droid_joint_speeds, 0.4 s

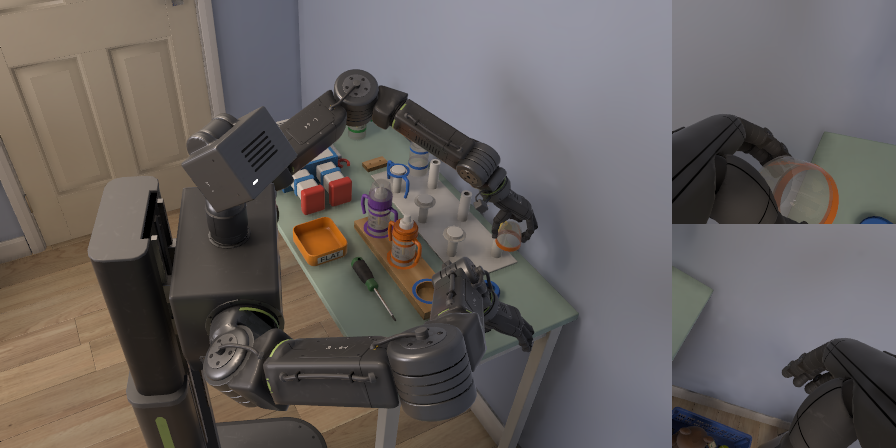R joints 125 30 -126 116 69 -58 93, 520 -85 203, 0 0 -100, 100 0 0, 80, tips 13 -7 104, 18 86 105, 3 86 105, -11 86 102, -24 85 87. L joints 113 40 -122 88 84 -43 42, 637 195 195, 1 0 -100, -98 21 -1, 47, tips 13 -5 105, 20 -65 105, 6 -65 105, -8 -36 47, -18 -35 42. Torso joints 646. Base. Camera 150 -780 1147, 8 74 -67, 100 -10 0

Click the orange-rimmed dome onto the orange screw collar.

[0.00, 0.00, 0.00, 0.00, 0.00, 0.00, 0.00, 0.00, 0.000, 0.000, 0.000, 0.000, 0.000, 0.000, 0.000, 0.000, 0.000, 0.000, 0.000, 0.000, 0.000, 0.000, 0.000, 0.45, 0.76, -0.09, 0.77, 0.01, -0.23, -0.26, 0.60, 0.000, 0.000, 0.000, 0.000, 0.000, 0.000, 0.000, 0.000, 0.000, 0.000, 0.000, 0.000, 0.000, 0.000, 0.000, 0.001, 0.000, 0.000, 0.000]
